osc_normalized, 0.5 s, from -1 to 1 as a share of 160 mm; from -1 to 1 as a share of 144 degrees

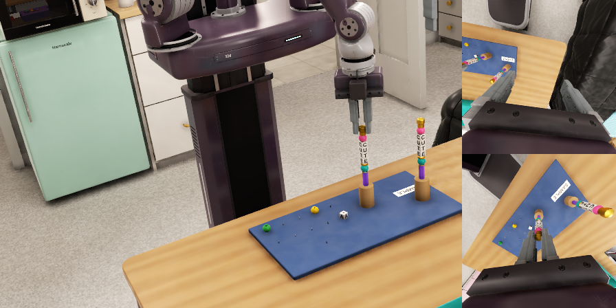R 411 79 201, 1 0 -100, 60 80 0, 15. L 343 364 350, 0 0 -100, 0 100 0, 94. Base. Camera 1473 -590 778, -85 30 -43, 39 91 -15

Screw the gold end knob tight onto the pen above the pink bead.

[0.002, -0.001, 0.000, -0.001, 0.000, -0.020, 0.80, 0.000, 0.000, 0.000, 0.000, 0.000, 0.000, -1.00, 0.000, 0.000, 0.000]
